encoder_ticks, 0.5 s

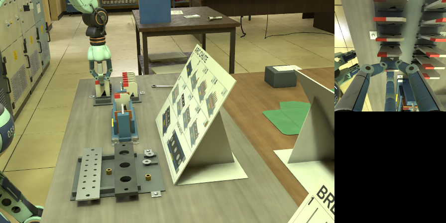R joints -32 28 111 -8 35 68, 379 247 83, 1 0 -100, 87 -50 1, 2, tips 0 -7 146, 6 3 146, -11 6 147. Torso joints 283. Base. Camera 448 -1238 530, 12 92 -37, 99 -14 -3
1682,2368,3310,1961,2443,2825,2,0,-7,146,6,3,146,-11,6,147,283,0,0,2048

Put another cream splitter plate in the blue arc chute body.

1686,2247,3278,1982,2594,2794,14,0,10,135,-17,-10,128,14,-7,129,283,0,0,2048
